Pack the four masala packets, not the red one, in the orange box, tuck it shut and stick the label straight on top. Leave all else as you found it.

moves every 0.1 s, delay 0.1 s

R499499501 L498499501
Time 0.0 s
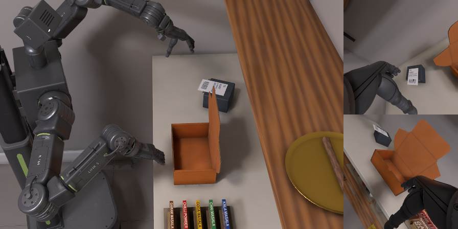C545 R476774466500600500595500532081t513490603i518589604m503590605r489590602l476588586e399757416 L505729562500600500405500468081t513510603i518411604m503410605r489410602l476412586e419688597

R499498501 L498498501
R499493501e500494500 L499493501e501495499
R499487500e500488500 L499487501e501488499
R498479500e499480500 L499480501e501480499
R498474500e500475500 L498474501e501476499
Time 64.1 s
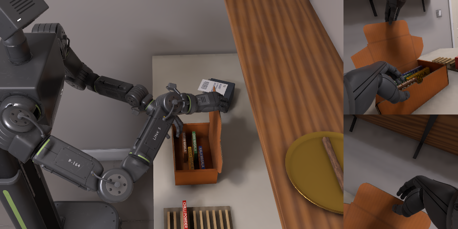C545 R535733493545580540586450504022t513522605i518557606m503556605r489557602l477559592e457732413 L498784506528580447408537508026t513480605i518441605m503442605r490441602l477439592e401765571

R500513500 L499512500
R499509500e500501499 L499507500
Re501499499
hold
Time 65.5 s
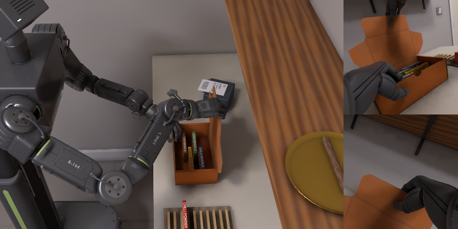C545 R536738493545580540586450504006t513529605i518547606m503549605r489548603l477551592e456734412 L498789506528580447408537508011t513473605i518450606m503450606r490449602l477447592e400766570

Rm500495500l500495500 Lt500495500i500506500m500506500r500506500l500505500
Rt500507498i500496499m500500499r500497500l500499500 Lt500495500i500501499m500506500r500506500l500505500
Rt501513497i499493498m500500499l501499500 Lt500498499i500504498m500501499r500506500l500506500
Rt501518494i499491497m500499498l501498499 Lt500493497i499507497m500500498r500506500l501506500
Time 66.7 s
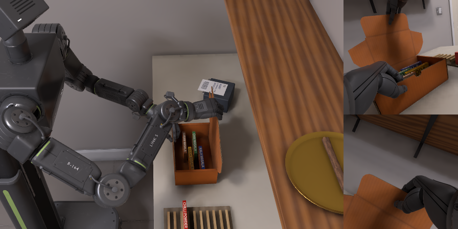C545 R534738493551576540582443505000t513531604i517545605m503543604r489541602l476546591e454736412 L498789506528580447408537508000t513467604i518454606m503457604r490462603l477460592e400766570

R484505499502501477500r501497499
R486506499502500477500
R488507499502500477500
R489507499501500477500e471531509
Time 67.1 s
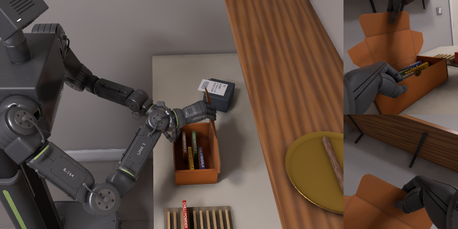C545 R530739493568561541566425503000t513531604i517545605m503543604r490540602l476547591e446746411 L498789506528580447408537508000t513467604i518454606m503457604r490462603l477460592e400766570

R489508499502500476500e469531514
R489510499501500478500
R488512499501500481500
R488514499501500486500
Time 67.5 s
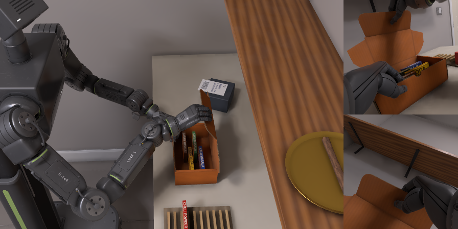C545 R527741492581541542544410503000t513532604i517545605m503543604r490541602l476547591e437756414 L498789506528580447408537508000t513467604i518454606m503457604r490462603l477460592e401765570

R487517499501500491500
R489519500t500512495i500491496m500498499
R491520500501500500500t499510496m500496499r501495497
R494517500501500502500
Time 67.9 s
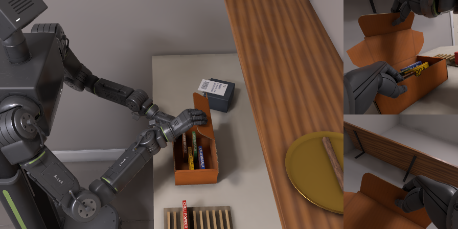C545 R522745492585532542535406502000t514535603i518546605m503546605r489544604l476547591e429761417 L498789506528580447408537508000t513467604i518454606m503457604r490462603l477460592e401765570

R497513500t499509497m501495498r502492496l501500500
Ri499493498
hold
hold
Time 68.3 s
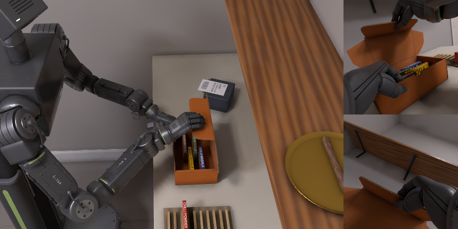C545 R521748492584533542536407502000t513532604i518543605m504545604r490545603l477547591e427762417 L498789506528580447408537508000t513467604i518455606m503457604r490462603l477460592e401765570

hold
hold
R498505500500500502500t500506498i500498499m500498499r500496498 Lt499487495r500502498
R496507500500500504500t500501500i500501500m500499500r500499500
R494509500500500505500t500499500m500501500r500501500l500501500
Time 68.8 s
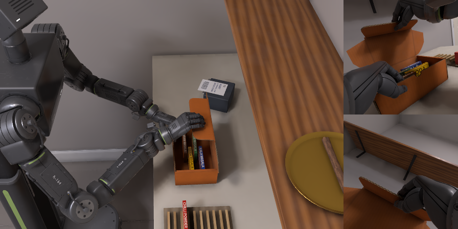C545 R521748492584533542536407502000t513532604i518543605m504545604r490545604l477547591e427762417 L498789506528580447408537508000t513467604i518455606m503457604r490462603l477460592e401765570

R494510500500500505500t500498500i500501500m500501500r501501500l500502500
R494510500500500504500t500498500i500501500m500501500r501500499l500503500
R494511500500500504500t500497500i500502500m500501499r501500499l500503500
R496512500500500505500t500491500i500511500m500507499r501505498l499509500
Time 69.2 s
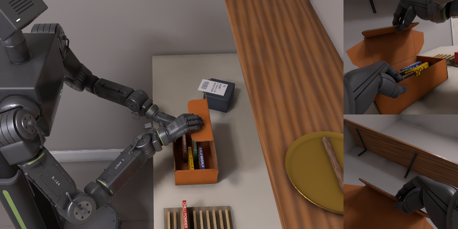C545 R519750492583537541540408502006t512529604i518547606m504550606r490551605l477549591e425763416 L498789506528580447408537508000t513467604i518455606m503457604r489462602l477460592e401765570

R497513500500500507500t501484499i500517499m500510499r500512497l500511501
R500513500500500507500t500482499i499521498m500514498r500514497l500514501
R501513500500500508500t500489500i499512499m499515498r500509497l500512500
R503512500500500508500t500496500i500504500m499510498r500509497l499509499
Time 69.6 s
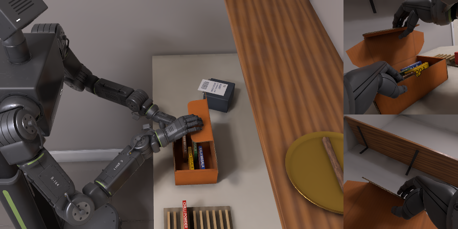C545 R518754492581542541545411502036t513515604i518564605m504564605r490565602l477561592e424764415 L498789506528580447408537508000t513467604i518455606m503457604r489462602l477460592e401765570

R504512500500499509500i500499501l500506499
R504511500500499509500r499501499
R504510500500500508500m500498501r499500500
Ri500496500m500496501r499497501
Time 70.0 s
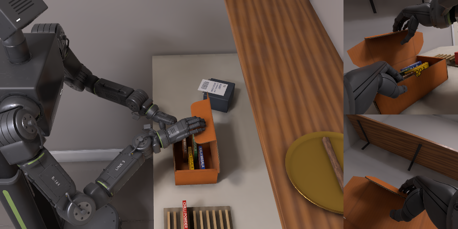C545 R519758492577549542553415503050t513511604i518570605m503576603r490577599l477572591e425763415 L498789506528580447408537508000t513467604i518455606m503457604r489462602l477460592e401765570

Rm500494501r499495501l500498501
Rm500491501r499493502l500497501
Ri501500500m500489501r499492502
Ri500501500m500487501r499491501
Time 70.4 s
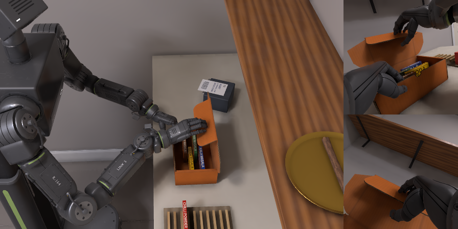C545 R519759492575552541556417503048t513511604i518567605m503577604r490578600l477571592e426762415 L498789506528580447408537508000t513467604i518455606m503457604r489462602l477460592e401765570

Rm499488500r499490501
Rm499490500r500489500
Rr500490500
R499501500m500495499 Lt500491497i499508497r501501500
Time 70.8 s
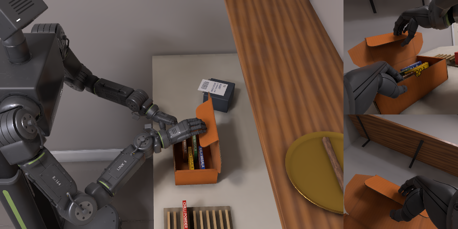C545 R519759492575552541556417503043t513511604i518567605m503566605r489570602l477570592e426762415 L498789506528580447408537508000t513467604i518455606m503457604r489462602l477460592e401765570

R496496500500500502500m500498499r500494500 L500497500t500497499i500502499m500501500r500501500
R491490500500500503500m500501500 L500495500t500501500i500499500m500499500r500499500l500499500
R485482499500500505500m500505500r500496500 L500493500t500501500i500499500m500498500r500498500l500498500
R480477496500500506500m501505500r500498500e507490482 L499491500t500501500i500498500m500497500r500497500l500497500
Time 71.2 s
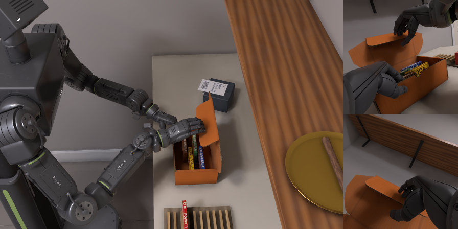C545 R518758492574553541557418503041t513511604i518567605m503562605r489565602l477570592e427762414 L498788506528580447408537508001t513469604i518454606m503457605r489461602l477460592e401765570

R474475490499503511500e508488478 L499487500t500502500i500497500m500497500r500497500l500497500
R472477483497506514500r501500500e507488480 L499483500t500506499i500493499m500492500r499491501l500494500
R479487475496512514500r500501500e503493488 L499479500t500511500i500489499m500489500r499484500l500482500
R490495469496517511500e499499496 L499476501t500509500m500489501r500487500l500484500
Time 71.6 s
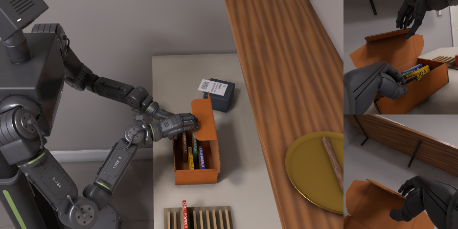C545 R511750489569561538566424502044t513511604i518567605m504567605r489564602l477570592e429759407 L498784506528580447408537508008t513472604i518450606m503453604r489456602l477455592e401765570

R499501464497521508500r500502500e497503502 L500475503t500505500r501493499
R504503462497523507500r500503500e496505507 L502474506t500501500r501495500
R506504461497524507500e491511515 L506474514499498502500
R507504461497523506500e486515523 L510474522497496504500
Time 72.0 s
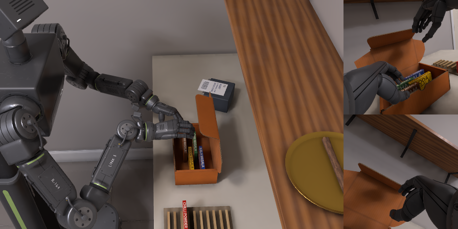C545 R509750477568570521573432490044t513511604i518567605m504567605r489567602l477570592e428759406 L499776507528580447408537508026t513480604i518441605m503442605r489443602l477440592e403764572

R508504462497522507500e484518530 L513476529496495505500
R509504463498519507500e484517531 L514478532496495506500
R510503468503509509500e485513523 L514480534497495506500
R510501472508498510500e490505505 L515480534497495506500
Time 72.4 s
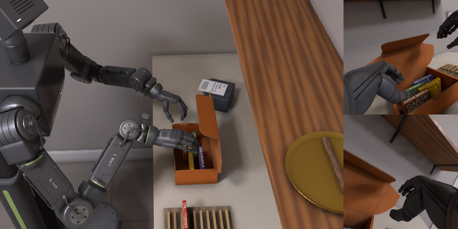C545 R512751464565576503574438474044t513511604i518567605m504567605r489568602l477570592e423764414 L503768515526580446405532502026t513480604i518441605m503442605r489441602l477440592e407761577

R510499476513490511500 L514480533497495505500
R509498477514487511500 L515479533497495505500
R510497479515486511500 L515480533497495505500
R510497479515486511500 L515480533497495506500
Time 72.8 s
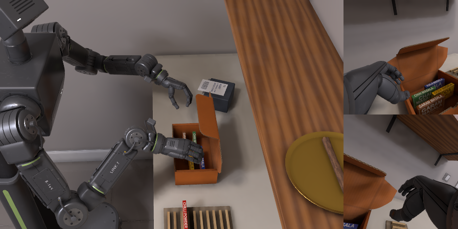C545 R515752456554583515583451472044t513511604i518567605m504567605r489568602l477570592e421764413 L508762527524579444404526495026t513480604i518441605m503442605r489441602l477440592e410755583

R510497480515486511500 L514480534496495506500
R510497480515486511500 L515480533496495506500
R511497481516485511500 L518481531496495505500
R512497482516485512500 L520484526496497505500
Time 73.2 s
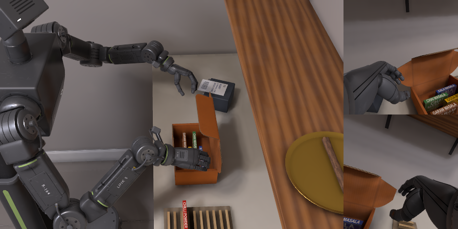C545 R519752450539584537592467480044t513511604i518568605m504567605r489568602l477570592e424759402 L513755538522578442402519489026t513480604i518441605m503442605r489441602l477440592e414750588

R513498485516485512500 L523488519494500504500
R516498488516486511500 L524492510492504503500
R525498493516486508500 L525496503490506502500
R532498498516487505500 L524498499491507501500
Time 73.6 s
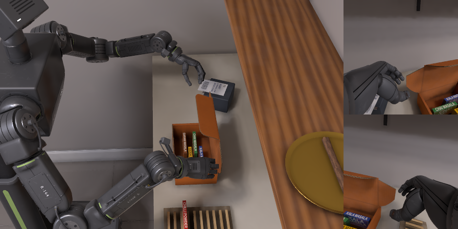C545 R523751446519580557598483492044t513511604i518568605m504567605r489568602l477570592e428752396 L521751545518576437402513487026t513480604i518441605m503442605r489441602l477440592e421746589

R533498502514489503500 L522500497492506500500
R528499505511491502500 L517500497494505500500
R517499504507495501500 L510500498
L503499499498501500500
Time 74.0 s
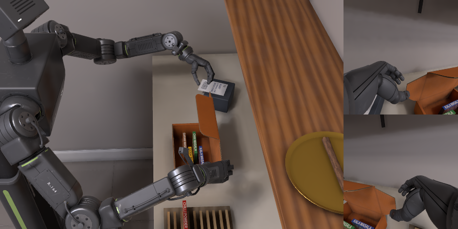C545 R533751446505570571599489504044t513511604i518568605m504567605r489568602l477570592e438748399 L528751545512569429401510494026t513480604i518441605m503442605r489441602l477440592e429745585

hold
R498499500
hold
hold
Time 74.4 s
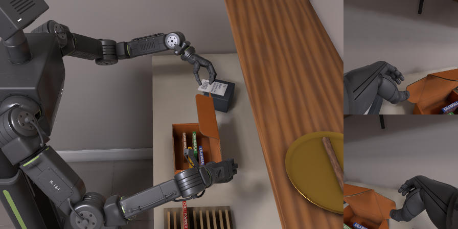C545 R535750447504567574599489505044t513511604i518568605m504567605r489568602l477570592e440747400 L529751544511568427401510494026t513480604i518441605m503442605r489441602l477440592e430745584

hold
hold
R498500501
hold
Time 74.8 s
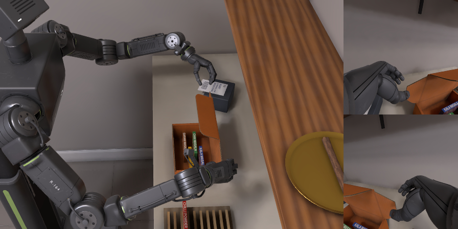C545 R535751447504568574599489505044t513511604i518568605m504567605r489568602l477570592e440747400 L530751544511568427401510494026t513480604i518441605m503442605r489441602l477440592e430745584

hold
hold
R500500500t500501500i500499500r500499500l500501500 L500500499
R502502503500500503500t500505500i500495500m500496500r500495500l500495500 L503502496500500503500
R504505508499500506500l500491500 L507506492500501505500
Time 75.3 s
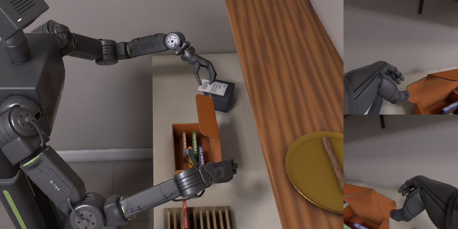C545 R535751447504568574599489505043t513511604i518567605m504567605r489568602l477570592e440747401 L530751544511568427401510494026t513480604i518441605m503442605r489441602l477440592e430745584

R505510513499500507500t500505500i500495500m500496500r500495500l500495500 L509511487500501506500
R505515517499500507500t500504500i500495500m500496500r500495500l500497500 L509515483500501506500
R502517520m500496500l500498500 L506517480500500504500
R500518520t500501500i500499500m500499500 L502517479
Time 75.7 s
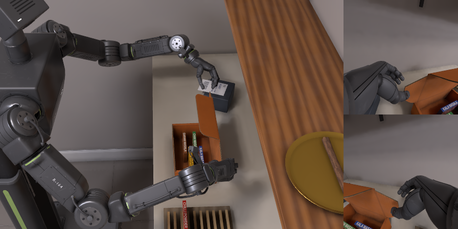C545 R537754451499568573600496505032t513517604i518561605m504562605r489561602l477563592e443746403 L532754541506568427400504495026t513480604i518441605m503442605r489441602l477440592e434744581

R498516518t500504499i500498499 L500516481
R498513515t500501500i500499500m500499500 L499514484
R498508509t500501500i500499500m499500500 L499508490
Rt500506500i500496500m500498500
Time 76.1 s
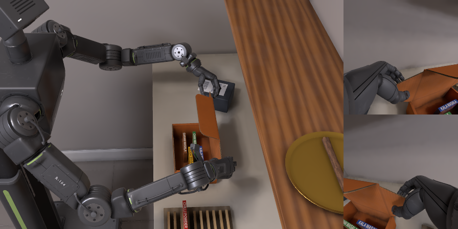C545 R537760457497569573600498505027t513520604i517558605m504561605r489559602l477561592e443748407 L533760534505568427400502495026t513480604i518441605m503442605r489441602l477440592e435747577

Rt500500501i500501500
Rt500502500i500499500m500499500
Rt500498500i500502500 L499499500
hold
Rt500504500i500496500m500496500r500495500l499496500 Lt500495500i500504500m500505500r500506500l500505500
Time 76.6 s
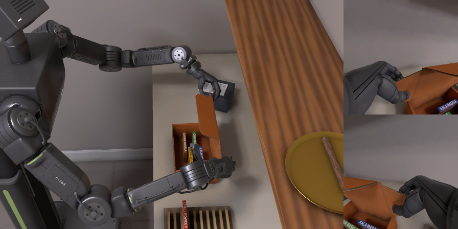C545 R537761458498568573600498505024t513521604i518558605m503559605r489559602l477561592e443748408 L533761533505568427400502495026t513480604i518441605m503442605r489441602l477440592e435747577

Rt500504500i500496500
Ri500496500m500496500r500495500l500495500 Lt500495500i500504500m500506500r500506500l500505500
Rt500503500i500496500m500496500r500495500l500494500 Lt500496500i500504500m500506500r500506500l500505500
Ri500496500m500496500r500495500l500494500 Lt500496500i500504500m500506500r500506500l500505500
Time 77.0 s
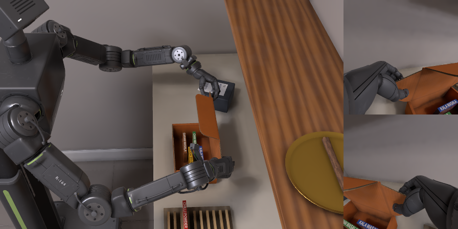C545 R537761458498568573600498505017t513525604i517554605m503555605r489554602l477556592e443748408 L533761533505568427400502495016t513475604i518445605m503448606r489447603l477445592e435747577

Rt499503500i500496500m500496500r500495500l500494500 Lt500496500i500504500m500506500r500506500l500505500
Rt499503500i500496500m500496500r500495500l500494500 Lt500496500i500504500m500506500r500506500l500505500
Rt500503500i500496500m500496500r500494500l500494500 Lt499496500i500504500m500506499r500506499l500505500
Rt500504500i500495500m500496500r500494500l500494499 Lt499496500i500505500l500505500
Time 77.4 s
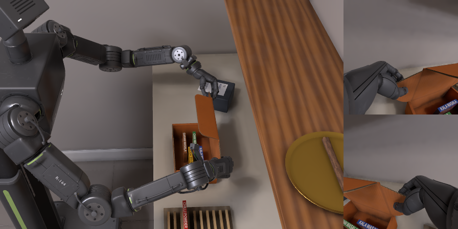C545 R537761458498568573600498505008t512528604i517549605m503549605r489548603l477548592e443748408 L534761533505568427400502495005t513470604i518450605m503455606r489455603l476451592e435747577

Rt500504500i500495500m500496500 Lt500499500i500505500m500501499
Rt500504500i500495500m500496500r500500499 Lt500501500i500505500r500501500
Rt500501500i500497500m500496500 Lt500496499i500502500m500502500l501503500
Rt500504499i500497499m500501500r500498499l500498500 Lt501490497i500502498m501503499r501502499l501504500
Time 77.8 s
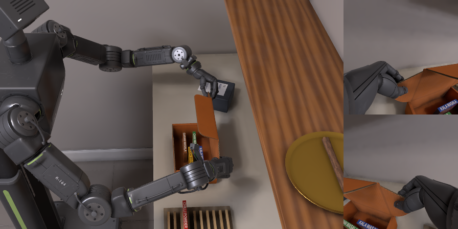C545 R537761458498568573600498505001t513531605i518544606m503545605r489544602l477543591e443748408 L533761533505568427400502495002t513470605i518456606m503456605r489457603l476456592e435747577

Rt501510496i500495497m500500499r500499500 Lt501484495i499505497m501504498r501503499
Rt502515494i499492496m500498498 Lt501484494i499506497m501505497
Rr501498499
R497499500500502500500t501513495i499490496m500497499l500499500 L497499499500498500500
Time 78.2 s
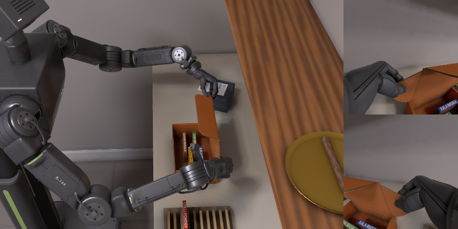C545 R537761458498568573600498505000t513533604i518545605m503545605r489544602l477542591e443748408 L533761533505568427400502495000t513467604i517456605m504456605r489457603l477459592e435747577

R495499500501506500500 L495499499500494500500r500504498
R492500501500512500500 L492500498500488500500
R489500502500517500500 L489500497499483500500
R488500503500520500500 L488500496499480500500
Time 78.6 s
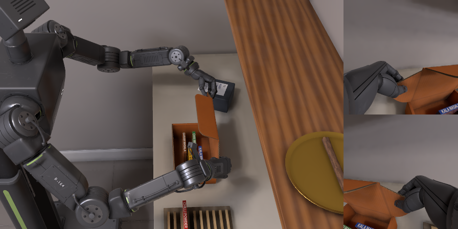C545 R536761458504568573600498497000t513533604i518544605m503545605r490544602l477541591e441750407 L532761533511568428401502487000t513467604i517456604m504456605r489457602l477459592e433748577

R487500504501521500500 L487500495499479500500
R487500505501522500500 L488500493499478500500
R487500507501522500500 L487500492499478500500
R487500508501522500500 L488500490499478500500
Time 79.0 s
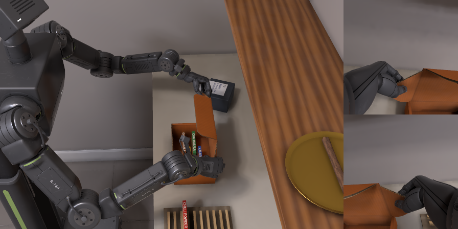C545 R532761459521568570596498473000t512533604i518544605m503545605r490545602l477541591e434756409 L529761532528568432407502463000t512467604i517456604m504456605r489457602l477459592e426754576

R487500510501522500500 L488500489499478500500
R487500511501522500500e486516529 L489500488499477500500
R488500513501522500500e490512526 L489500486499477500500
R488500515501522500500e494508522 L490500485499478500500
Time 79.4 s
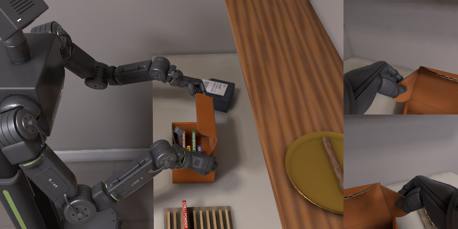C545 R529761461538568563586498449000t512534604i518544606m503545605r490544602l477541591e428762417 L526761530545567441420502441000t513467604i517455605m504457605r489459601l477459592e421761567

R489500516501522500500e497505521 L491500483500478500500e497513461
R491500516500521500500e499503521 L492500483500480500500e501507470
R493500516500518499500e500502524 L493500484500482500500e504504477
R495500513500513499500t502512496i499490496 L496500487499487500500t500487495i500507497r500500501
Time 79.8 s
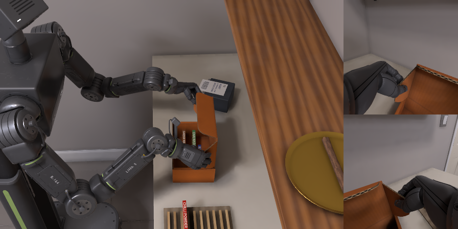C545 R526761465553567552571499429000t513534604i518545606m503544605r490542601l477541591e426764424 L523761526558567454437502422000t514467604i517453605m504456605r489461601l477459592e420766555

hold
hold
Lt499488496i500510497r501501500
L499500496
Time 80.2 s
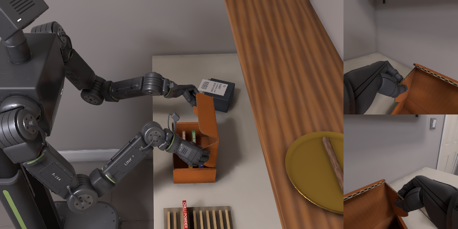C545 R526761467558567547564498423000t514534604i518547606m503544604r490542601l477541591e426765429 L523761524563567460445502417000t514466604i517453605m504456605r489461602l477459592e420766551

hold
Rt499509497i499491497m500499500 L499500497500502500500t499491497i500506498m500505498
R501500498500494500500t500503499i500497499 L500500500500506500500t499497499i500502499m500502499
R503500494500489501500t500499500i500501500m500501500r500501500l500501500e506494476 L502500504500512501500t500501500i500499500m500499500r500499500
R506500489500483501500t500499500i500501500r500502500l500502500e508491464 L504501509500517501500t500501500i500499500m500499500r500498500l500498500
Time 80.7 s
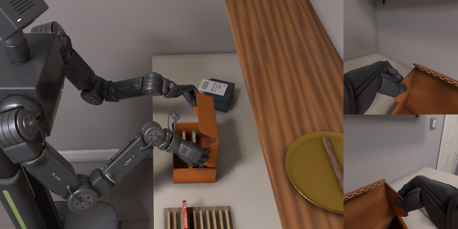C545 R526761467557567547565498424000t514533604i518547606m503544605r490542601l477541591e426765428 L523761524562567459444502417000t514467604i517452606m504456605r490461602l477459592e420766551

R508500487500480501500t500498500i500502500m500502500r500503500l500503500e509488459 L506501513500521501500t500502500i500499500m500498500r500497500l500497500
R509500486500478500500t500498500i500502500m500503500r500503500l500503500 L507501515500523500500t500503500i500498500m500497500r500497500l500497500
R509499486499477500500t500494500i500506499m500507500r500508500l499507500 L508499515500523500500t499506500i500495500m500492500r500493500l500495500
R508499487499477500500t499489500i500510499m500512500r500510500l499513500 L508498514500523500500t499511500i500489499m500489500r500484501l500483500
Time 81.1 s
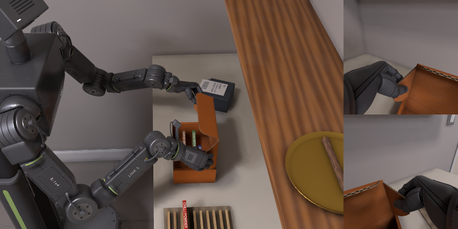C545 R528761463546568558579499439004t514531604i518550606m503546605r490545601l477544591e428762416 L525761527551568447427502431005t514469605i517450606m504453605r490458602l477457592e421763562

R508498486500477500500t499484500i499514499m500516500r500512501l499517501 L508498513500523500500t499515500i500486500m500489500r500481501l499481500
R509498485501478499500t499484500i499514500m500516501r500515501l500516501 L507498514499522499500t499516500i500486500m500487500r500481500l499483501
R509498484503478499500l499514500 L507498516498522499500i500492500m500488500l500489500
R508498481505478499500m500505500r500510500l501509499 L505498519496522499500m500492500r499493499l501492499
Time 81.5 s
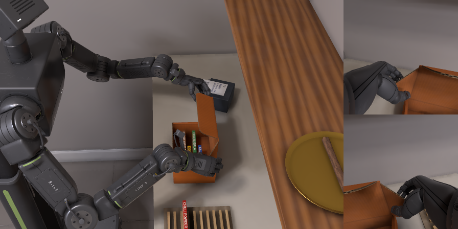C545 R530761459529568568593498462035t513516605i518564605m503563605r490559602l476561592e432755405 L527761531535568435412502453034t513484605i517435606m504440605r490438603l476438592e423756575

R507498479506479499500 L505498522494521498500
R507498478507479499500 L505498523493521498500
R508497480508479499500 L507497521492520498500
R513497487508479499500 L511498514492521498500
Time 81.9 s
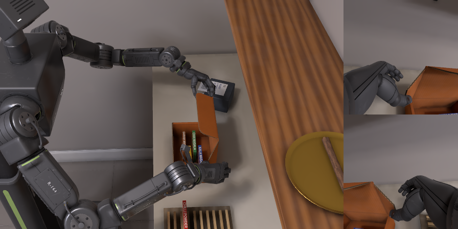C545 R533761454511564576599499487045t513510604i517568606m503568605r490569602l477570591e435748396 L529761538519563425403501477045t513490605i517432605m504432605r489432602l477430592e426748584

R517497495508479499500 L516498506492521499500
R521498504508479500500 L521498498493522499500
R522499509507479500500 L523498493493521500500
R520499511506481500500 L521498491494519500500
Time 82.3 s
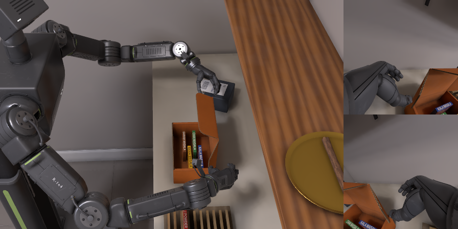C545 R538761451491556582599499511045t513510604i517568606m503568605r490569602l477570591e445742401 L533761541500556417400501501045t513490605i517432605m504432605r489431602l477430591e436744580

R515498509505485500500 L516498491495515500500
R507498507503490500500 L509498494497510499500
hold
hold
